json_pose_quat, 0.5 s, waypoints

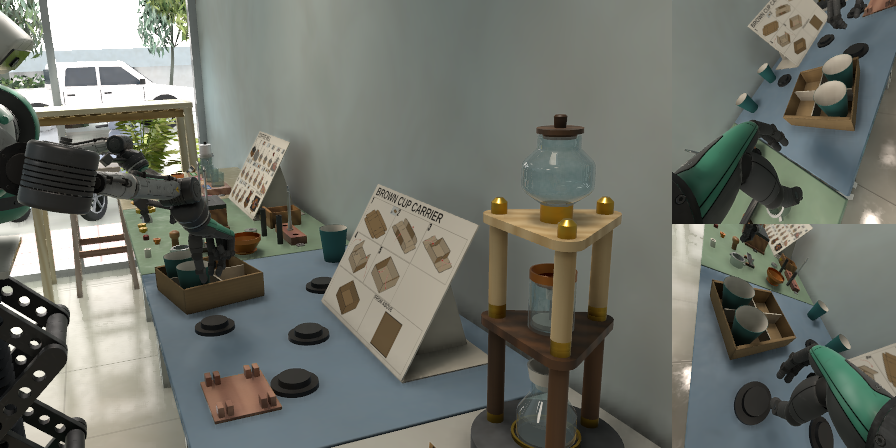R 440 -120 124, -1 0 -100, 64 77 -1, 28, tips 15 25 124, 23 68 125, 6 70 125, -10 40 65, -22 39 59. L 388 319 151, -1 -1 -100, -84 55 0, 62, tips 15 -8 125, 24 -85 125, 7 -85 125, -10 -40 66, -22 -39 59. Base. Camera 251 -1436 557, 33 91 -25, 94 -35 -4
{"right": {"position": [0.440, -0.120, 0.124], "rotation": [0.003, -0.340, -0.940, 0.002], "gripper": 0.028, "thumb": [0.015, 0.025, 0.124], "index": [0.023, 0.068, 0.125], "middle": [0.006, 0.070, 0.125], "ring": [-0.010, 0.040, 0.065], "little": [-0.022, 0.039, 0.059]}, "left": {"position": [0.388, 0.319, 0.151], "rotation": [0.005, 0.475, -0.880, 0.000], "gripper": 0.062, "thumb": [0.015, -0.008, 0.125], "index": [0.024, -0.085, 0.125], "middle": [0.007, -0.085, 0.125], "ring": [-0.010, -0.040, 0.066], "little": [-0.022, -0.039, 0.059]}, "base": [0.000, 0.000, 0.000]}

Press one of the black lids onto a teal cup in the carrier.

{"right": {"position": [0.440, -0.120, 0.123], "rotation": [0.004, -0.340, -0.940, 0.002], "gripper": 0.013, "thumb": [0.015, 0.032, 0.124], "index": [0.024, 0.057, 0.125], "middle": [0.006, 0.060, 0.125], "ring": [-0.010, 0.040, 0.066], "little": [-0.021, 0.039, 0.060]}, "left": {"index": [0.024, -0.086, 0.125], "little": [-0.021, -0.039, 0.059]}}
